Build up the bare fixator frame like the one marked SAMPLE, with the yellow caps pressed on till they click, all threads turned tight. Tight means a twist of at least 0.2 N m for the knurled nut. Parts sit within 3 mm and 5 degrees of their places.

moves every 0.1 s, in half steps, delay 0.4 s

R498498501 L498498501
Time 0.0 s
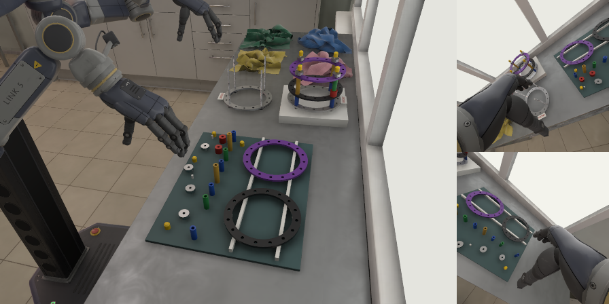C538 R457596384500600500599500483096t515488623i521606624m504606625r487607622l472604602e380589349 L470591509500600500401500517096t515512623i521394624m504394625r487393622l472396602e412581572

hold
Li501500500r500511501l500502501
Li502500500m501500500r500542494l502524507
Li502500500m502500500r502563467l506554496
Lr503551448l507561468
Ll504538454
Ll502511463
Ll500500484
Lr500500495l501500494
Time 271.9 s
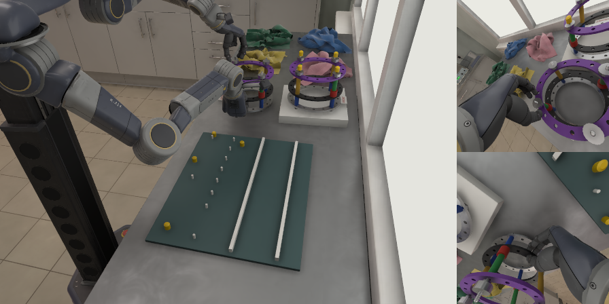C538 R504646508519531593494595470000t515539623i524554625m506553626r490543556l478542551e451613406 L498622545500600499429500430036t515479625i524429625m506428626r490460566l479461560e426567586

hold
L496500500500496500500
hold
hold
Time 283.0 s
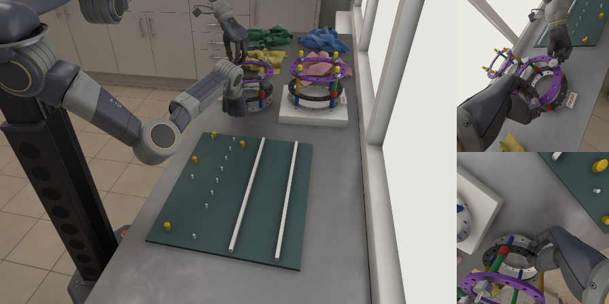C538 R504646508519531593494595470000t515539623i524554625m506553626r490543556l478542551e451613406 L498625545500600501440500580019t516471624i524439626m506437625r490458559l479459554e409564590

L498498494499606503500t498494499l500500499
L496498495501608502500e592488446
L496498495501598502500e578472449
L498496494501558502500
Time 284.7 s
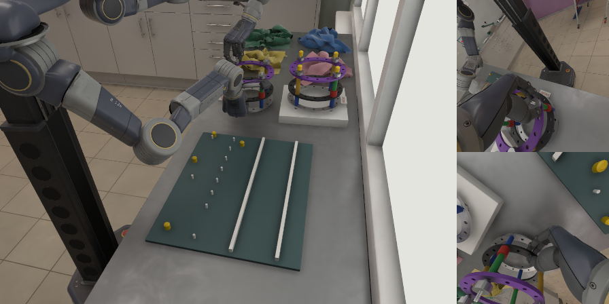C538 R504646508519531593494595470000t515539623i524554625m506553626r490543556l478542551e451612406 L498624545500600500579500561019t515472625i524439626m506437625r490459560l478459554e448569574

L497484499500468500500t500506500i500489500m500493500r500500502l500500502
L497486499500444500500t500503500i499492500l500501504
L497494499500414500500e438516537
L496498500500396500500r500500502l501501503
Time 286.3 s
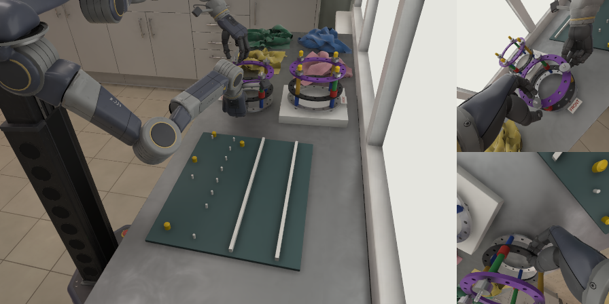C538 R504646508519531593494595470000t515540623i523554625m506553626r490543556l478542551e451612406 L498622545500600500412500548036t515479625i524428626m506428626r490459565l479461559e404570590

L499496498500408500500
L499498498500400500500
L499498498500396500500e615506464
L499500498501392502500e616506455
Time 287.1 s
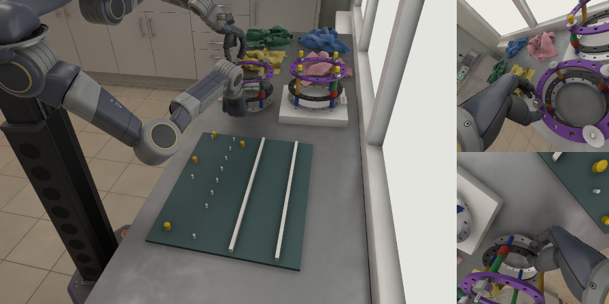C538 R504646508519531593494595470000t515539623i523554625m506553626r490543556l478542551e451613406 L498622545500600499430500429036t515479625i524428626m506428626r490460566l479461559e427567586

L497504499
L497500499500498500500
hold
hold
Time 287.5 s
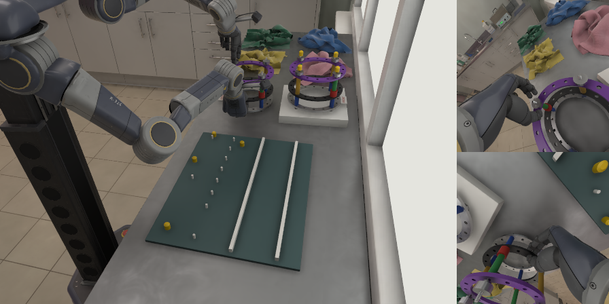C538 R504646508519531593494595470000t515539623i523554625m506553626r490543556l478542551e451612406 L498624545500600500490500401036t515479625i524428626m506428626r490460566l479461559e445560576

hold
Lt500493500i500507500m500506500
hold
Lt500494499i500508499m500506499
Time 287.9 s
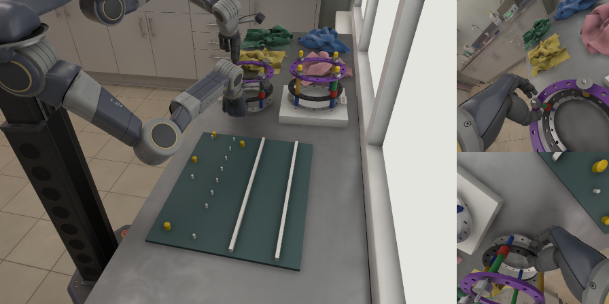C538 R504646508519531593494595470000t515539623i523554625m506553626r490543556l478542551e451612406 L498625545500600500496500400036t515479625i524428626m506428626r490460566l479461559e446558575

Lt500494499i500508499m500506499
Lt500498500m500505500
Lt500501500i500501500m500504500
Lt500497499i499502499m500500499
Lt501492498i499503499m500501499r500500498l500500498
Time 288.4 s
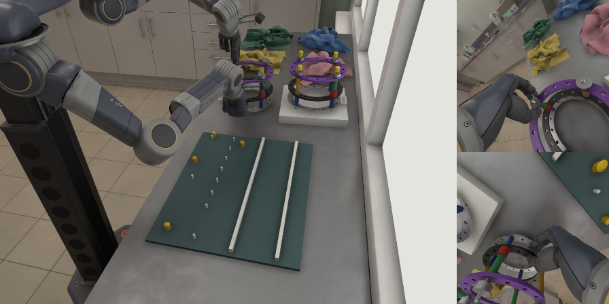C538 R504646508519531593494595470000t515539623i523554625m506553626r490543556l478542551e451612406 L498625545500600500496500400024t515473625i524435626m506434625r490460566l479461559e446558575

L498498496500524500500t500493498m500500499r500500497e491474504
L497498499500566500500t500495499m500501500l501500497e462452518
L496498500500594500500r500500497
L496498500500604500500l500499498
L497498499499606498500t499495499m500502499r500499498
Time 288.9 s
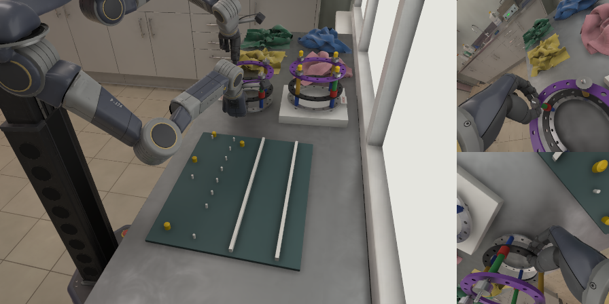C538 R504646508519531593494595470000t515539623i523554625m506553626r490543556l478542551e451612406 L498625545500600500496500400020t515472624i524437626m506437625r490460566l479461559e446558575

L497498499499606498500t499494499i500504499r500499498l500499498e392492537
L497498499499598498500m500502499
L497498497500584500500r499499498l500499498e431484512
L497498499500574500500
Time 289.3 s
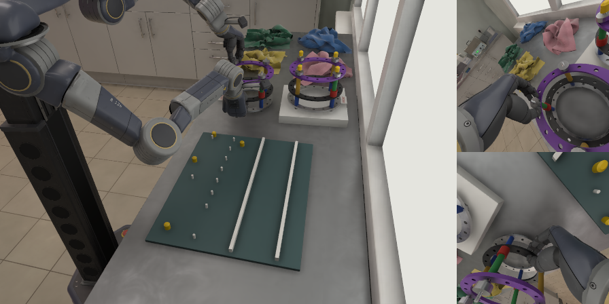C538 R504646508519531593494595470000t515539623i523554625m506553626r490543556l478542551e451612406 L498625545499600500438499421020t516471624i524437626m506436625r490460562l479461556e433551582

L497498499499568498500
L498498501499562498500
Rt501525489 L500498500499558498500
L500498500499560498500e487582514
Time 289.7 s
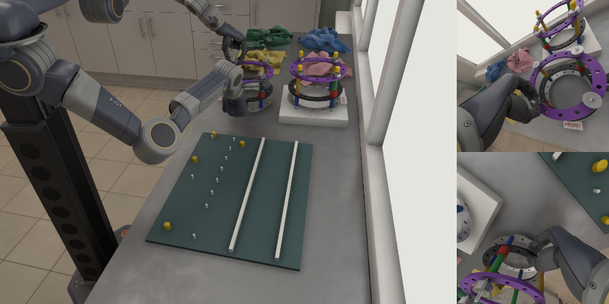C538 R504646508519531593494595470000t515539623i523554625m506553626r490543556l478542551e451612406 L498625545499600500402499483019t516471624i524437626m506436625r490459560l479459554e413548588

L500496500500568500500e497626512
L499498498500578500500e513642501
L497498497500586500500
L497498497502596499500
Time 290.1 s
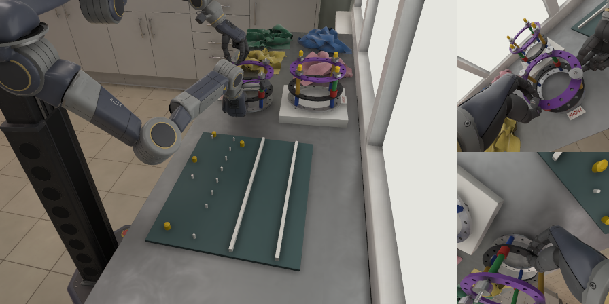C538 R504646508519531593494595470000t515539623i523554625m506553626r490543556l478542551e451612406 L498625545500600500405500530019t516471624i524438626m506437625r490459559l478459553e407550589

L498498496502604499500
L498498496500606500500t498495499r500499499
L497498497500606500500e604480469
L497498497502608499500t496494498e604464463
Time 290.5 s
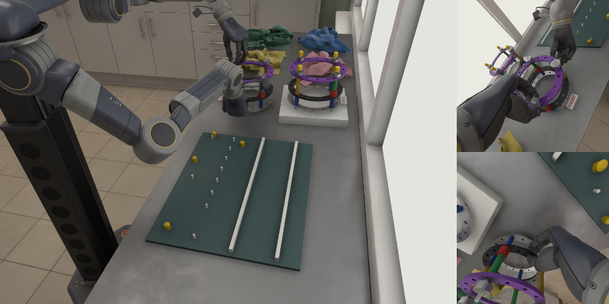C538 R504646508519531593494595470000t515539623i523554625m506553626r490543556l478542551e451612406 L498625545500600499436500577019t516471625i524437626m506437625r490459559l478459553e409575589

L499498498502608499500
L498498496503606501500e593464448
L498498494503590501500e574448454
L500498494502550499500
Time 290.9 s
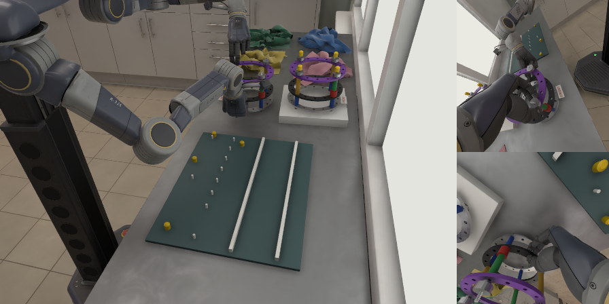C538 R504646508519531593494595470000t515539623i523554625m506553626r490543556l478542551e451612406 L498625545500600499509501600019t517471625i524438625m506437625r490458558l478459553e429576584

hold
hold
L497498497
hold
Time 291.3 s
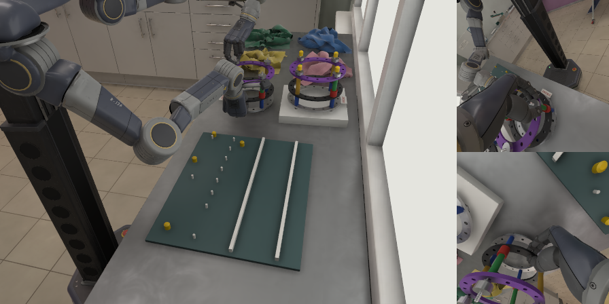C538 R504646507519531593494595470000t515539623i523554625m506553626r490543556l478542551e451612406 L498625546500600499575501567017t518471624i524441625m506437625r490458558l478459553e446568575

Le503516497
Le505528496
Lt498497499m500501500
Lt501500500i500501500m500501500
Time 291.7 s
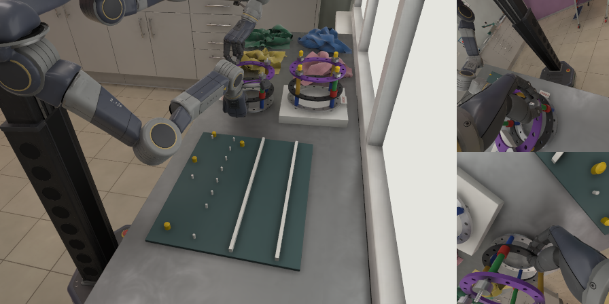C538 R504646507519531593494595470000t515539623i523554625m506553626r490543556l478542551e451612405 L498625545500600499579500561018t517471624i524440625m506437625r490458558l478459553e448567574

L498496496502496499500t500501500i500498500m500498500
L497492497502490499500t500503500i500497500m500497500
L497488497502482499500t499504500i500496500m500495500
L497484499503472501500t499506500i500491500m500494500r500500502l500500501
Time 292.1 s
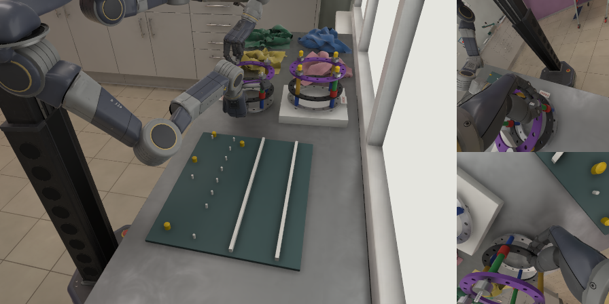C538 R504646507519531593494595470000t515539623i523554625m506553626r490543556l478542551e451613405 L498625545500600499579500561018t517471624i524440625m506436625r490458558l478459553e448570574

L496486500501450502500t498504500i500491500r500501504l500500502e472498521
L496494500500420500500t498502500m500497500r500501504l501502505e444506537
L496498502500402500500r500501504
L497498499499396498500r500501503l500501502e407520542
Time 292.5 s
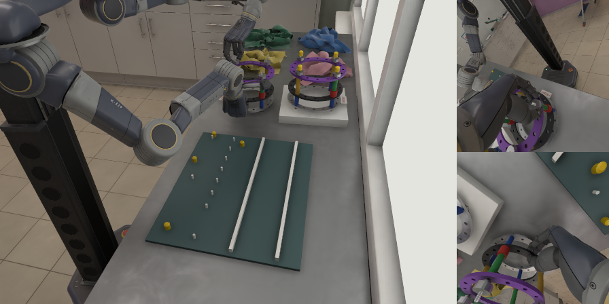C538 R504646507519531593494595470000t515539623i523554625m506553626r490543556l478542551e451613406 L498623545500600499574500567024t518475624i524438625m506433625r490458558l478459553e446570575

L497498499499396498500r500501503l500500502
L497498499499396498500r500500502e406500529
L497500497500396500500
L497500497500400500500e422474516
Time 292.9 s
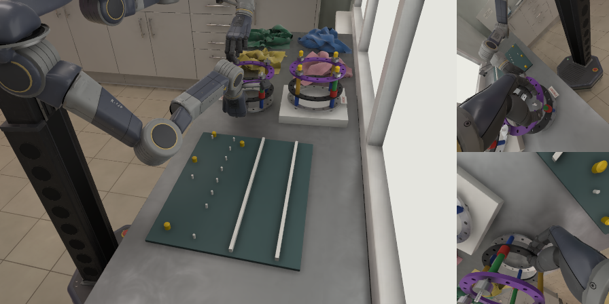C538 R504646508519531593494595470000t515539623i523554625m506553626r490543556l478542551e451613406 L498622545499600500529500596035t516479624i524429625m506429625r490459563l479460557e434572582

L498498496499408498500
L497498497499420498500e467446503
L497498497499428498500
L499498498500432500500
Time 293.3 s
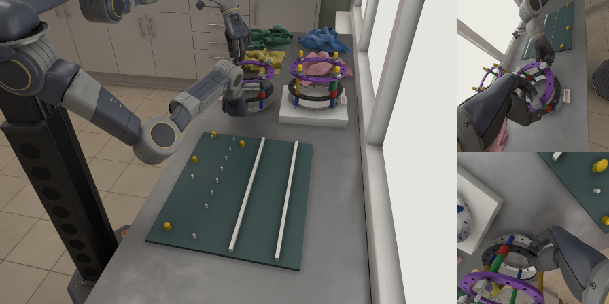C538 R504646508519531593494595470000t515539623i523554625m506553626r490543556l478542551e451612406 L498622545499600500452500588035t515478624i524429625m506428625r490460566l478461559e414572589

L498498496500434500500e515454494
L497500497500434500500
L497500499500432500500
L499498498500424500500
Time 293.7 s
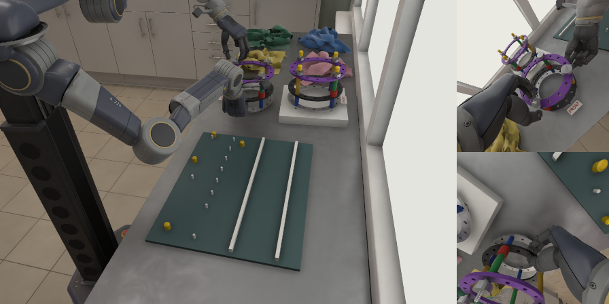C538 R504646508519531593494595470000t515539623i523554625m506553626r490543556l478542551e451612406 L498622545500600500409500542035t515478624i524429625m506428625r490459566l478460559e404561590

L501496497499416498500
L501496497499408498500e590506481
L499498498500400500500
L497506499501416502500e594512467
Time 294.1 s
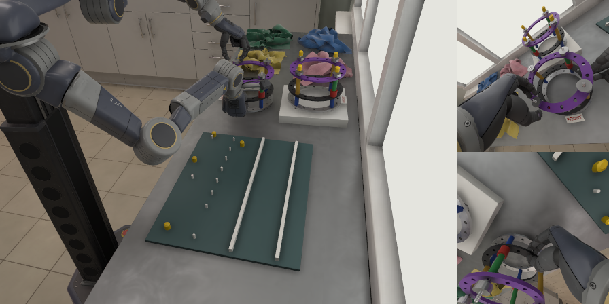C538 R504646508519531593494595470000t515539623i523554625m506553626r490543556l478542551e451612406 L497622545499600500400499494035t515478624i524429625m506428625r490459566l478460559e409554589

L497514497501442502500
L496512500501468502500
L496506500500488500500
hold
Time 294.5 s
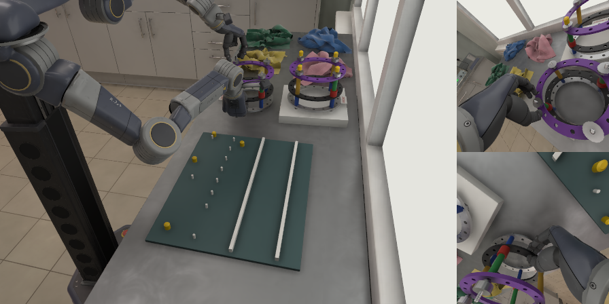C538 R504646508519531593494595470000t515539623i523554625m506553626r490543556l478542551e451612406 L498622545501600499427500432035t515478624i524429625m506428625r490459566l478460559e426555585

hold
L500498496
L502498495
L501498497
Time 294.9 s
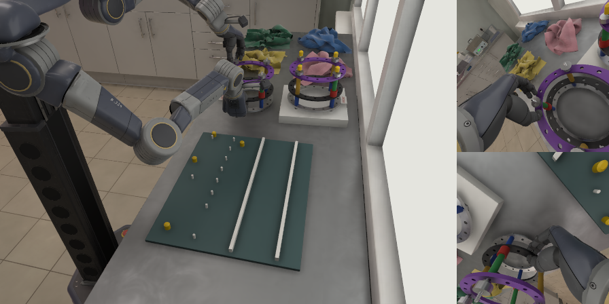C538 R504646508519531593494595470000t515539623i523554625m506553626r490543556l478542551e451612406 L498624545500600500449500414035t515478624i524429625m506428625r490459566l478460559e435558582

hold
hold
hold
Lt500495500i500504500m500504500
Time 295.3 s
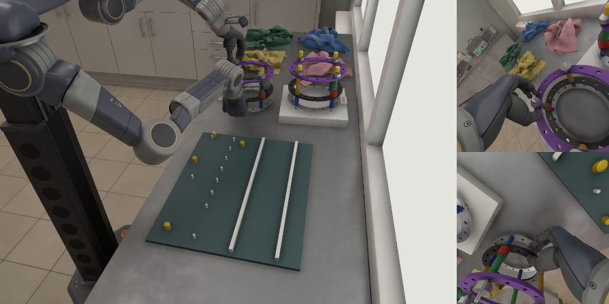C538 R504646508519531593494595470000t515539623i523554625m506553626r490543556l478542551e451612406 L498624545500600500449500414035t515478624i524429625m506428625r490459566l478460559e435558582

hold
Lt500495500m500504500
Lt500495500i500504500m500504500
Lt499496500m500504500
Lt499495500i500504500m500504500
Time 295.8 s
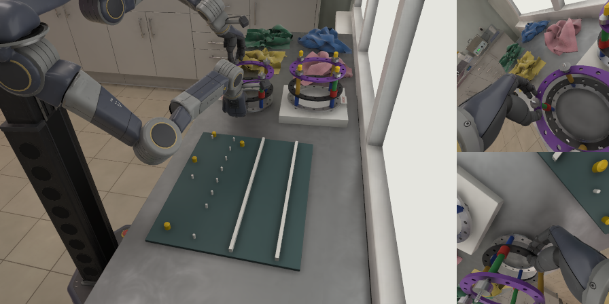C538 R504646508519531593494595470000t515539623i523554625m506553626r490543556l478542551e451612406 L498624545500600500449500414031t515476625i524431625m506430625r490459566l478460559e435558582

Lt500501499i500504500m500504500
Li500504500m500499500
Lt500497499i500499500m500501500
Lt501483496i499504498m500506497r500500499l501500499
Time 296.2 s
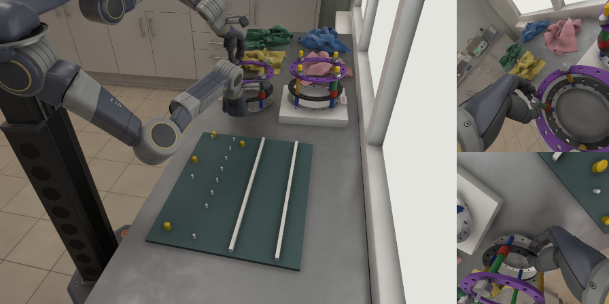C538 R504646508519531593494595470000t515539623i523554625m506553626r490543556l478542551e451612406 L498624545500600500448500414022t515472625i524435625m506435625r490459566l478460559e435558582

Lt502473492i498509497m500511496r500500497l501500497
Lt502482495i499507498m500507497
L499498498500510500500t502481494i499508497m500509496r500500497
L499500498500528500500t502478492i498510496m499511495r500500497l500500498
L497500499500540500500t503476492i498511497m499512495l500500498e463488516
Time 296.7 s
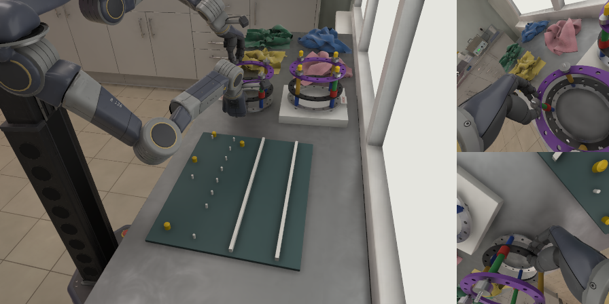C538 R504646508519531593494595470000t515539623i523554625m506553626r490543556l478542551e451612406 L498624545500600500448500414020t515471624i524437625m506436625r490459566l479460559e435558582

L497500499500542500500t502476492r500500497l500499498
L497500499502542499500t500475490i498512496r500499497l501499498
L498500496500544500500t499472489i498514495m500512495l500499498
L498500496500544500500t498470487i498517494m500514494r500499497l500499498e456496514
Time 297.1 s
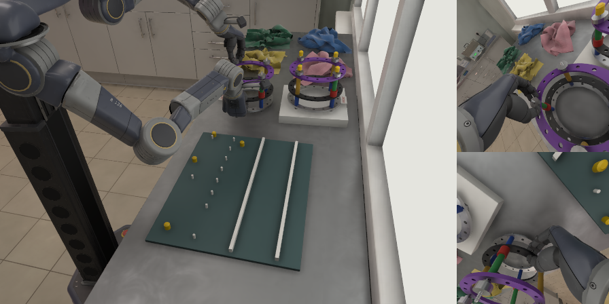C538 R504646508519531593494595470000t515539623i523554625m506553626r490543556l478542551e451612406 L498625545500600500440500420017t516469624i524438624m506437625r490460562l479460556e433558583

L497500497499542498500t498469486l500499498
L497500497500542500500r500499498
L497500497500544500500t497469486i496517493m501515493e462494507
L499500498500544500500
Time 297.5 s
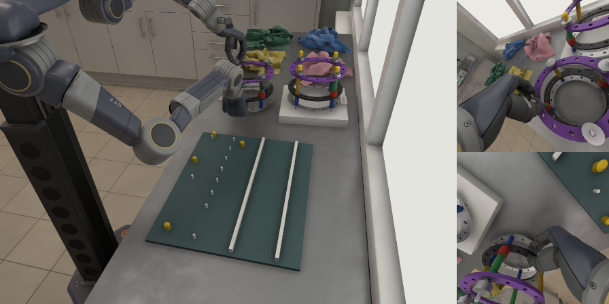C538 R504646508519531593494595470000t515539623i523554625m506553626r490543556l478542551e451612406 L498625545500600500418500443016t519468624i524437625m505438624r490459559l479459553e423556586

L498500496500544500500
L497500497500544500500e477490501
L497500497500544500500t496469486r499499499
L498500496500534500500
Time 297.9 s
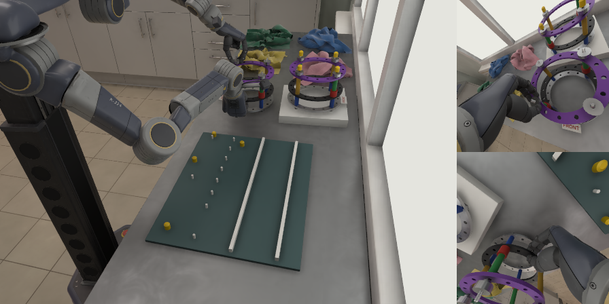C538 R504646508519531593494595470000t515539623i523554625m506553626r490543556l478542551e451612406 L498625545500600500404500472015t519467624i525437625m505438625r490458556l479458551e414555589

L499500498499516498500
Lt495469486
L497500497500502500500
hold
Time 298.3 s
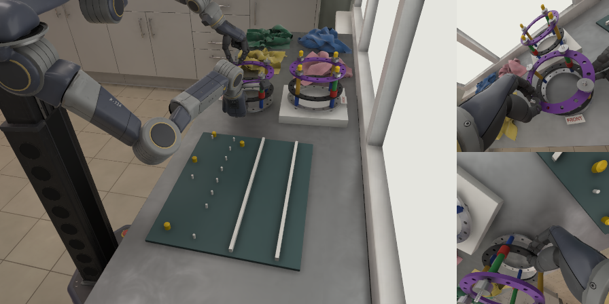C538 R504646507519531593494595470000t515539623i523554625m506553626r490543556l478542551e451612406 L498625545500600500400500505015t519467624i523437625m505438625r490458556l479458551e409552589

Lt494470486
Lt496484494i499509497m500508497
Lt501500500i500501500m500501500
Lt500501500i500498500m500499500
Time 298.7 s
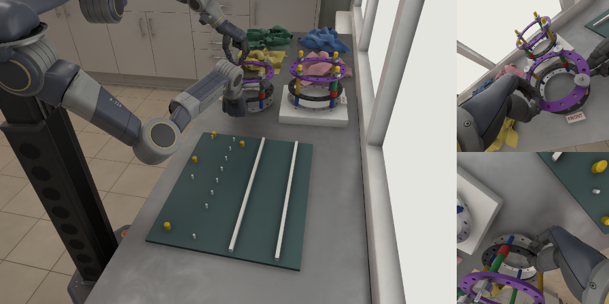C538 R504646507519531593494595470000t515539623i523554625m506553626r490543556l478542551e451612406 L498625545500600499401500512015t519467624i523437625m505438625r490457556l478458551e407553589

Lt500502500i500497500m500497500
Lt499503500i500496500m500496500
Lt498506500i500495500m501494500r500501502l500501502
Lt497505500i500497500m501495500r501503503l500500503
Li500499500m501498500r500502506l500501503
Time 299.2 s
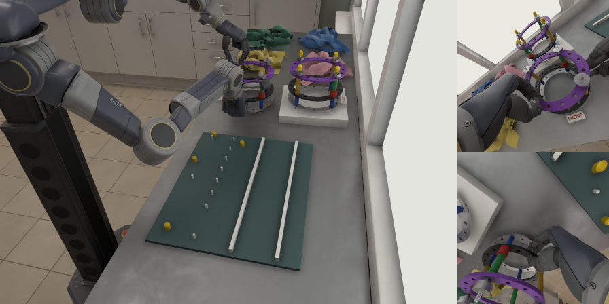C538 R504646507519531593494595470000t515539623i523554625m506553626r490543556l478542551e451612406 L498625545500600500401500512019t520470624i524435625m505437625r490457556l478458551e407553589

Lt498501500r500501504l501502505
hold
Lt499500500r500500502l500500503
Lt499500500r500500502l500500502
